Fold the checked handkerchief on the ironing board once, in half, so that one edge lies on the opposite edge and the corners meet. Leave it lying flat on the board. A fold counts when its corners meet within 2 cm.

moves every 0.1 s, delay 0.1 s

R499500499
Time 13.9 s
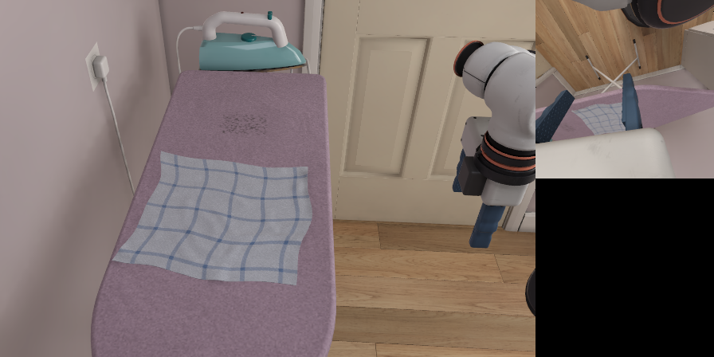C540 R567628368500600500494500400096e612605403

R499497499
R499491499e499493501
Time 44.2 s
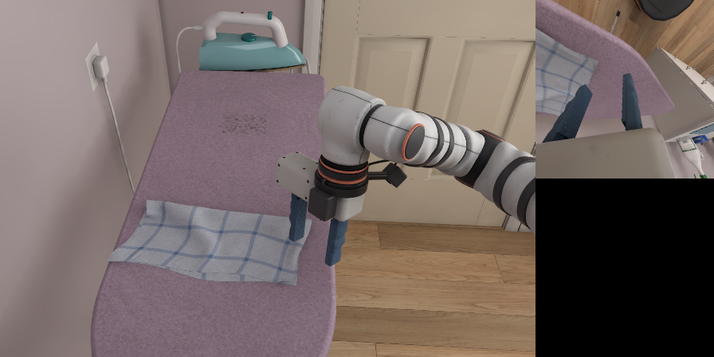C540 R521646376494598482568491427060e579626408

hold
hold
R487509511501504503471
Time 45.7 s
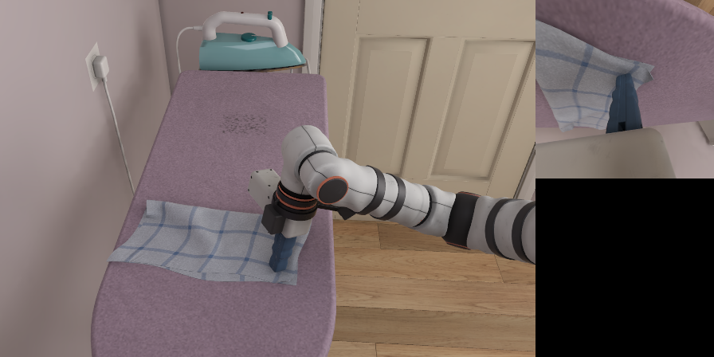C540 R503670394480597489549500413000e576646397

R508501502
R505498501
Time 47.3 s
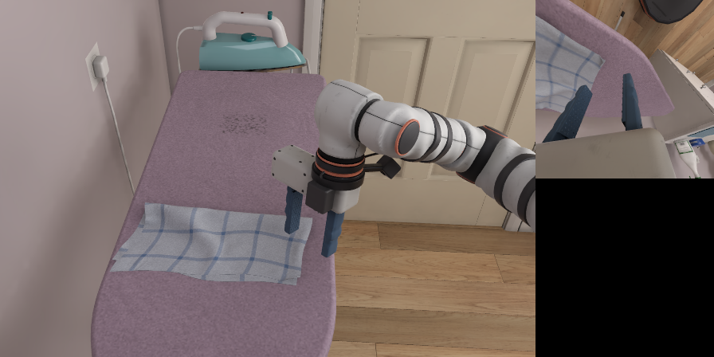C540 R520645379493598484571494430060e580624409

R500499498
hold
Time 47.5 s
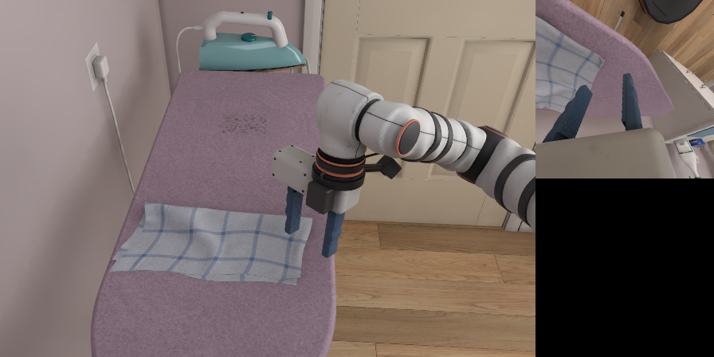C540 R520645379493598484571494430060e580624409

hold
hold
R482502504500496507489
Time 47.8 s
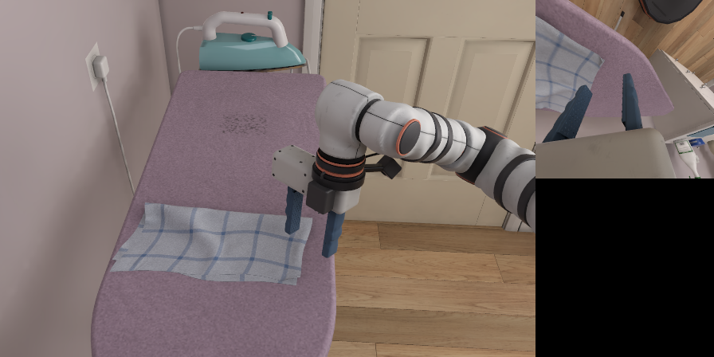C540 R520645379493598484571494430060e580624409

R462504511501492514475
R450506515502492518500
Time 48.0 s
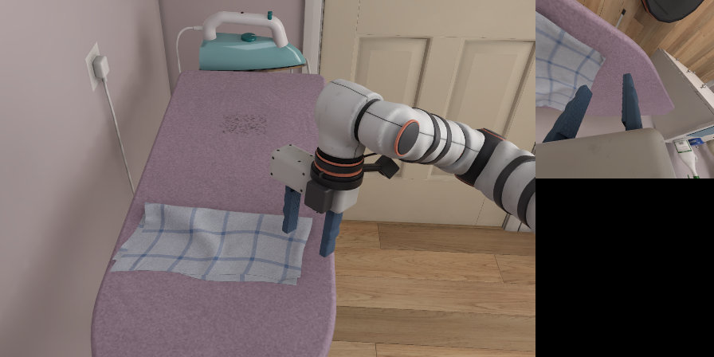C540 R517645380489598484573497432060e578627408

R445507516503493519462
R444508516504495518500
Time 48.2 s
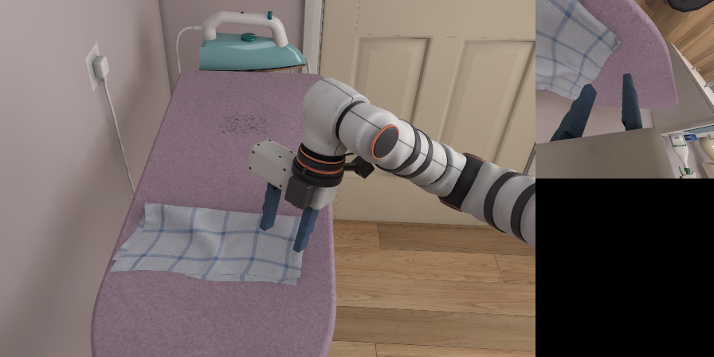C540 R506647384478596484577507437040e572635402

R445509516505498515488
R445511516508501512500
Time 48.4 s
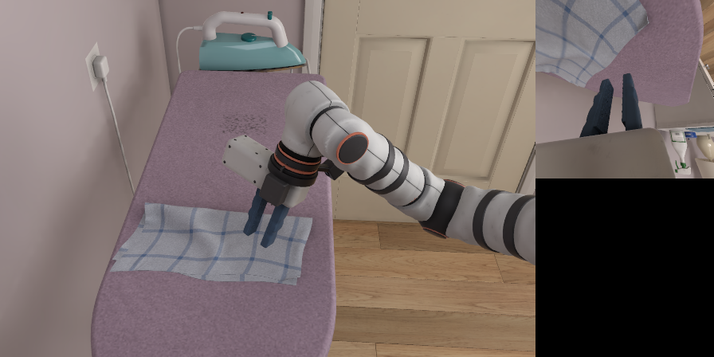C540 R494648387466593484578519440021e565642395

R445513515511503510492
R446515514514504508500
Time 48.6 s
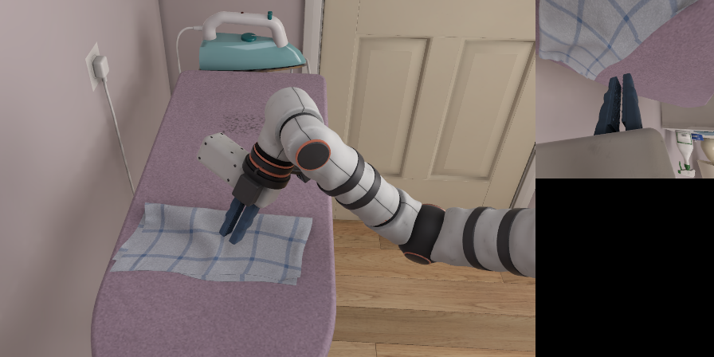C540 R482651391458590488576528441008e556646385

R447516514517504506500
R448518514521501505500
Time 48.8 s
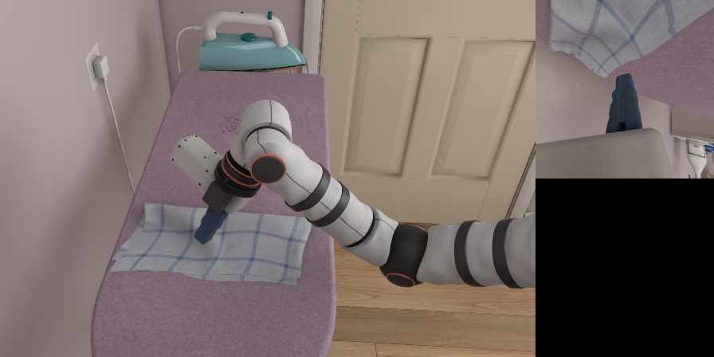C540 R470654394453588497573537442000e548645376

R449518513523499505500
R455516511522497507500
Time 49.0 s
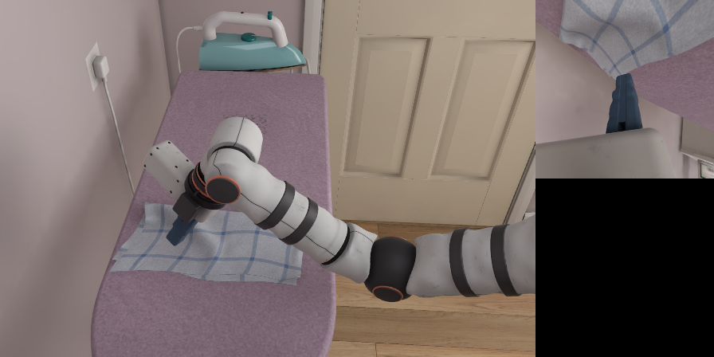C540 R456659398450586513571549450000e538640365

R464514509518496507500
R479515507511498505500
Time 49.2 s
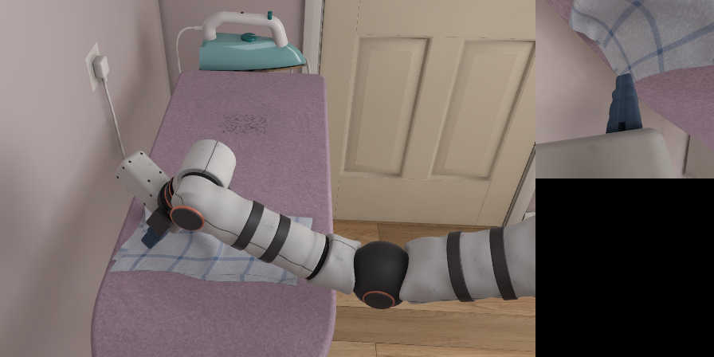C540 R448662400447582522571557457000e536638363

R491516504505501502500
R498513503
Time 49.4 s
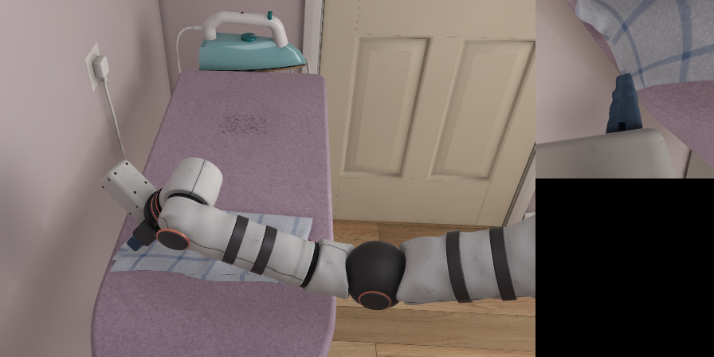C540 R443665402444578528570562464000e535636361

R500507502
R502503504
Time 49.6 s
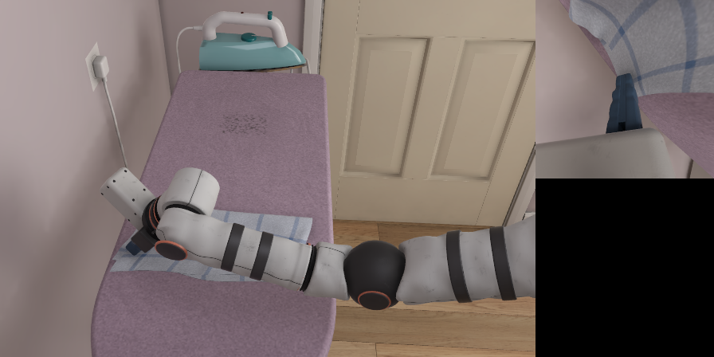C540 R442669402444578529569563464000e534635361

R502502507
R502502508
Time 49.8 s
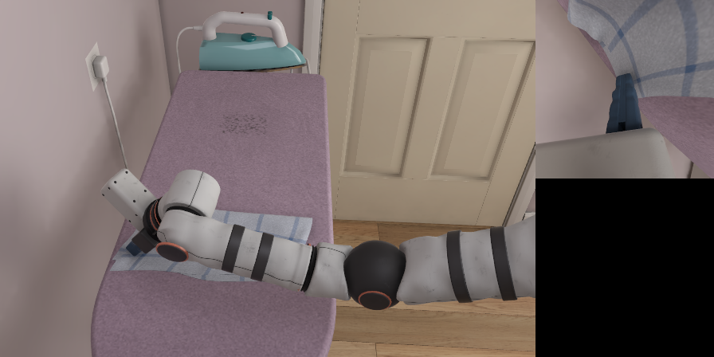C540 R442669403444577529569563464000e535636361

R501501508
R501498505
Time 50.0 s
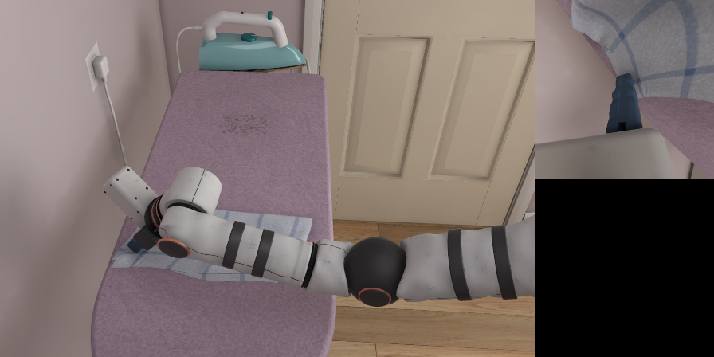C540 R442669405444577529568563464000e534635362

R501493502500500500510
R503483500499501499500
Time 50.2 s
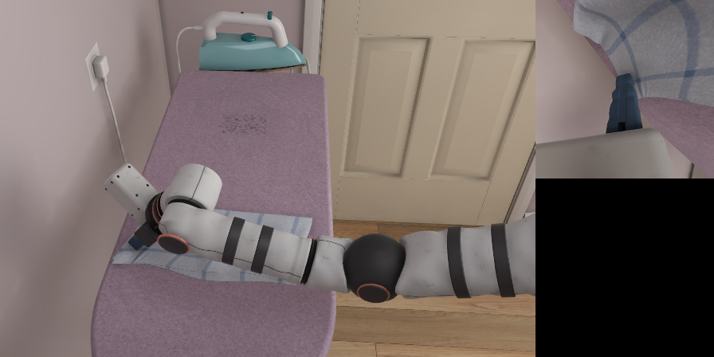C540 R442669406444578529569563464000e534634363

R506473501499502497535
R517468507500505493500
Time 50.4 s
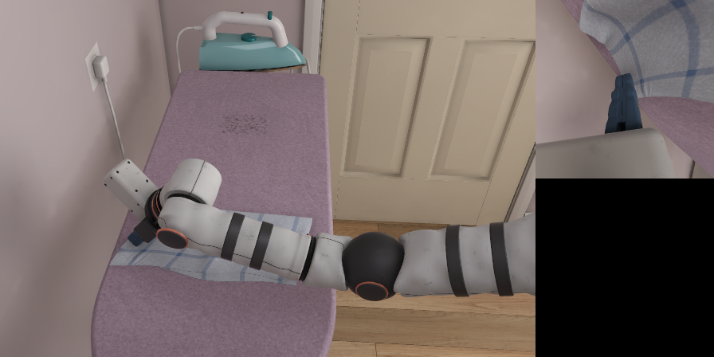C540 R443666407445578529569562463006e534633363

R529467515500508489528
R538465522499511486500
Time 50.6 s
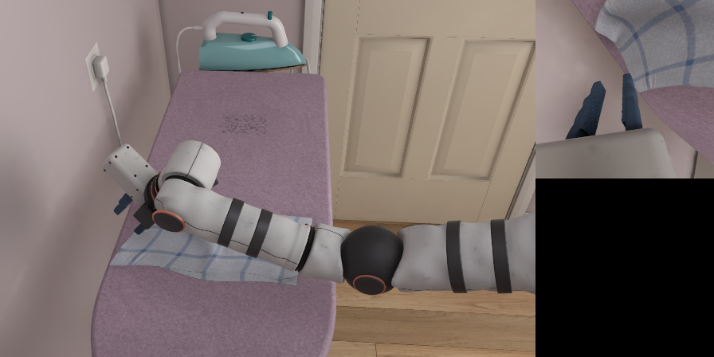C540 R446659408449581531570559461035e533631364

R541464524499512487500
R528476515499508492500
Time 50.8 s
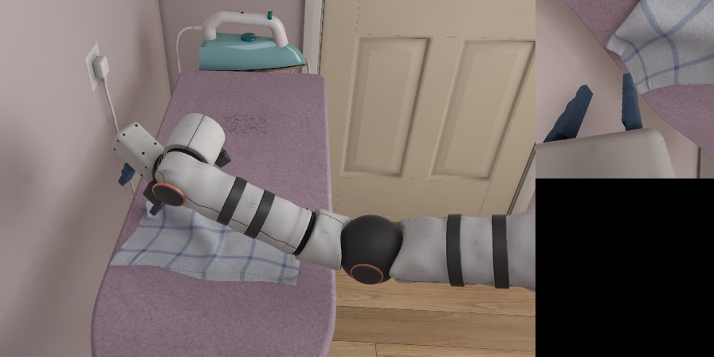C540 R453652413460585534573552455060e532627366

R511491504
hold
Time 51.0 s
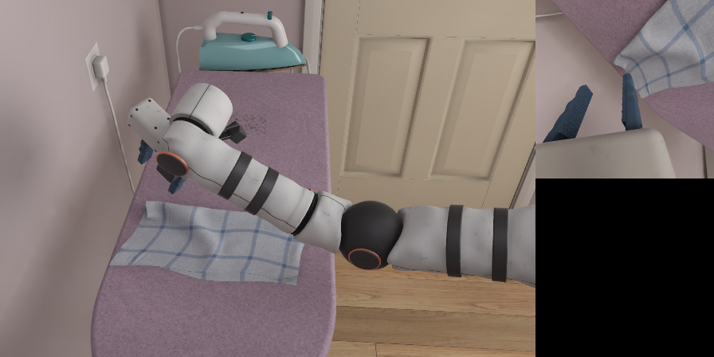C540 R460646417468588535572547449060e532624368

hold
hold
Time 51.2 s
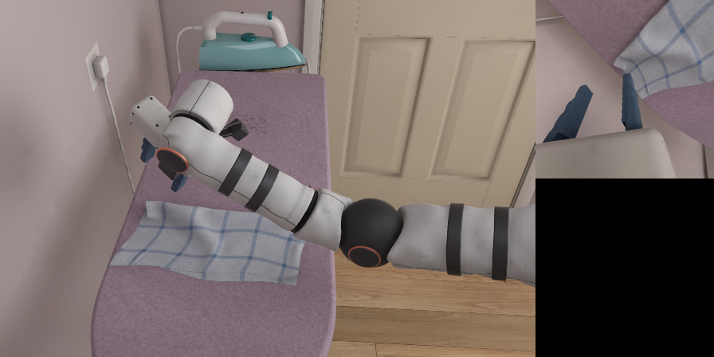C540 R460646417469588535573546449060e532624368

hold
hold
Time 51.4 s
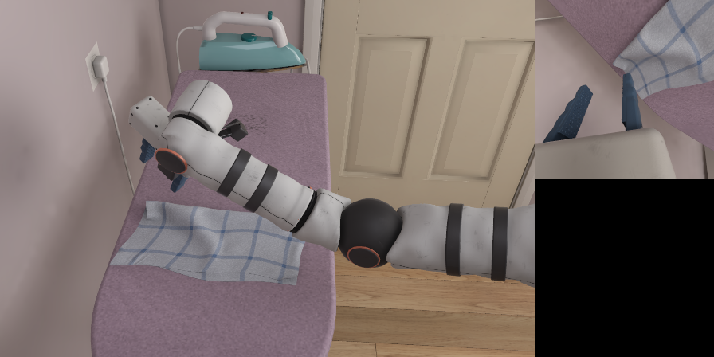C540 R460646417469588535573546449060e532624368

hold
hold
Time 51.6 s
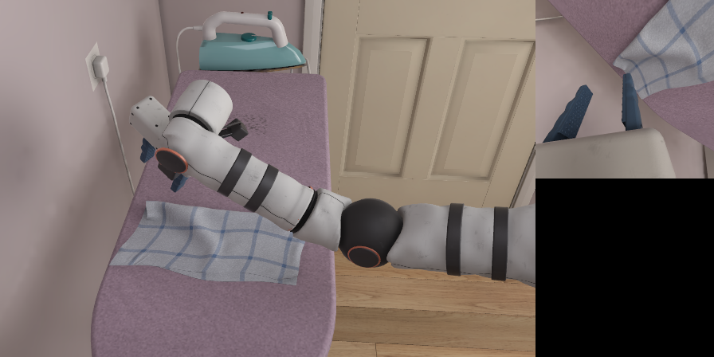C540 R460646417469588535573546449060e532624368

hold
hold
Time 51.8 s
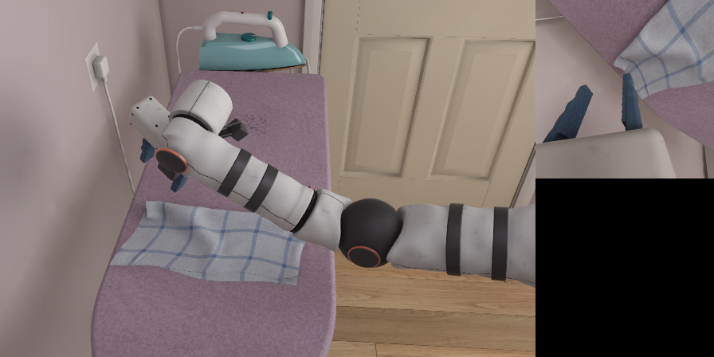C540 R460646417469588535573546449060e532624368

hold
hold
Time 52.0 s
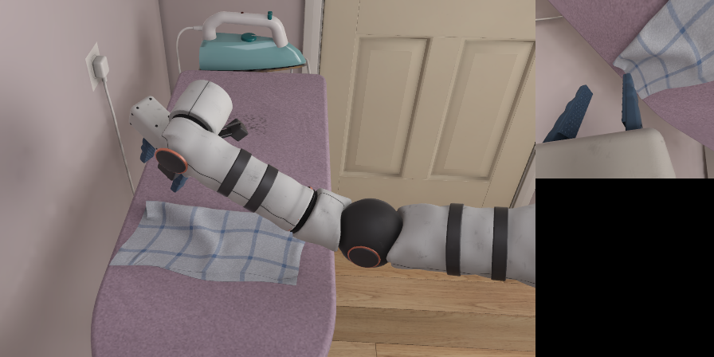C540 R460646417469588535573546449060e532624368

done
